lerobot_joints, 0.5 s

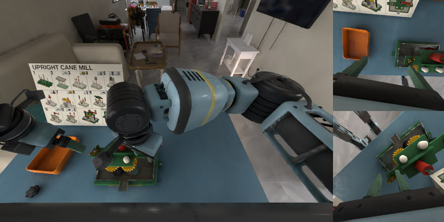R joints 111 2 -84 109 89 -96 -47, 326 70 156, 0 0 -100, 43 90 0, 38. L joints 116 80 -81 143 91 -91 53, 342 311 185, 16 -2 -99, -18 -98 -1, 110. Torso joints 429. Base. Head 0 48. Camera 180 0 517, 67 0 -74, 0 -100 0
{"right_j1.pos": 111.4, "right_j2.pos": 1.6, "right_j3.pos": -84.2, "right_j4.pos": 109.4, "right_j5.pos": 89.3, "right_j6.pos": -96.1, "right_j7.pos": -47.0, "right_grip.pos": 34, "left_j1.pos": 115.9, "left_j2.pos": 79.9, "left_j3.pos": -80.7, "left_j4.pos": 142.6, "left_j5.pos": 91.2, "left_j6.pos": -91.1, "left_j7.pos": 52.6, "left_grip.pos": 100, "t1.pos": 429.4, "forward.pos": 0.0, "left.pos": 0.0, "turn_left.pos": 0.0, "pan.pos": 0.0, "tilt.pos": 48.0}

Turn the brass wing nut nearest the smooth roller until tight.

{"right_j1.pos": 110.7, "right_j2.pos": 8.5, "right_j3.pos": -83.3, "right_j4.pos": 112.9, "right_j5.pos": 89.1, "right_j6.pos": -96.3, "right_j7.pos": -50.6, "right_grip.pos": 35, "left_j1.pos": 115.9, "left_j2.pos": 79.9, "left_j3.pos": -80.6, "left_j4.pos": 142.7, "left_j5.pos": 91.2, "left_j6.pos": -91.1, "left_j7.pos": 52.6, "left_grip.pos": 100, "t1.pos": 429.5, "forward.pos": 0.1, "left.pos": 0.0, "turn_left.pos": 0.0, "pan.pos": 0.0, "tilt.pos": 48.0}
